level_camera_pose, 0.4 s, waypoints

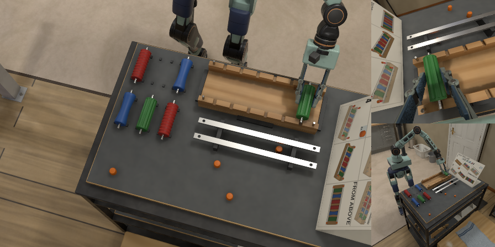R 301 1388 623, -18 78 -59, -96 0 29, 39. Camera 1485, -5 93 37, 100 6 0
R575847406482578441404500529039

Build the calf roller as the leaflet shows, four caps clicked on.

R575849406482578440404500529018
